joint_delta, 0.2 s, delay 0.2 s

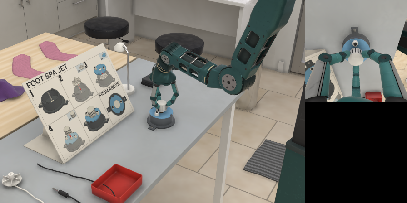R joints -2 11 86 -17 -61 -153, 509 -15 85, 0 0 -100, -93 37 0, 35, tips 0 -26 152, 21 12 152, -24 14 151. Torso joints 811. Base. Camera -461 1026 899, 61 -62 -50, -71 -71 2

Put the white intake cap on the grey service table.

R503500536504462494485t500524488i471483482m532485482 B500500500
